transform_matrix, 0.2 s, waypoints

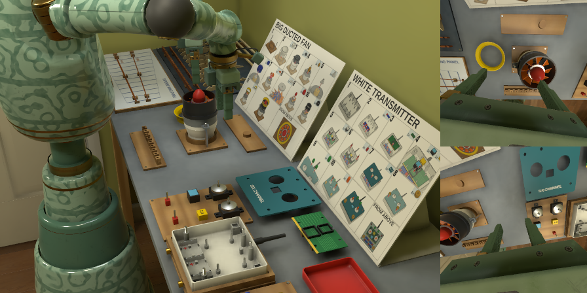R 389 -279 196, -1 1 -100, 2 -100 -1, 48. L 388 -2 193, 0 0 -100, -21 -98 0, 108. Base. Camera 1 -1579 859, 24 84 -49, 95 -29 -3
right matrix: 1.000 0.018 -0.008 0.389 0.018 -1.000 0.005 -0.279 -0.008 -0.005 -1.000 0.196; gripper: 0.048
left matrix: 0.977 -0.212 -0.002 0.388 -0.212 -0.977 -0.004 -0.002 -0.001 0.004 -1.000 0.193; gripper: 0.108
base: 0.000 0.000 0.000

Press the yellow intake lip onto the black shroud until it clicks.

right matrix: 1.000 0.018 -0.008 0.389 0.018 -1.000 0.004 -0.278 -0.008 -0.004 -1.000 0.197
left matrix: 0.977 -0.212 -0.006 0.393 -0.212 -0.977 0.000 0.042 -0.006 0.001 -1.000 0.178
